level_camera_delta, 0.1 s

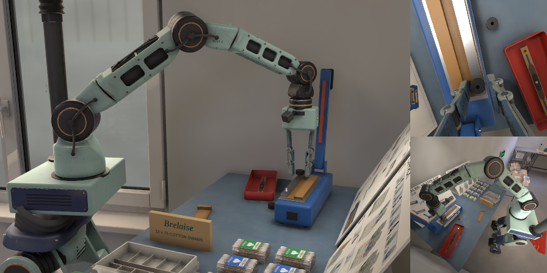R 274 364 1266, 1 100 0, -92 1 38, 33. Base. Camera 463, 0 20 98, 100 1 0

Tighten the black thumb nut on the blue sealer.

R500501500500445501500 B500500500
